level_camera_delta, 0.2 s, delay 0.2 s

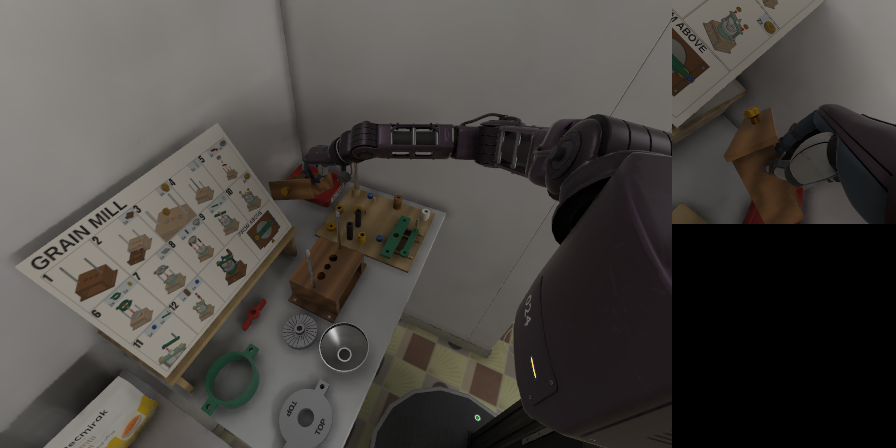R -80 543 648, -20 96 17, -88 -26 39, 2, tips 17 32 105, 18 47 105, 3 46 105, -9 34 55, -18 33 50. Base. Camera 742, -3 74 67, 100 4 0

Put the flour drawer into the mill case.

R539446483503482500498t492523487i498481491m501493496l500500500 B500500500
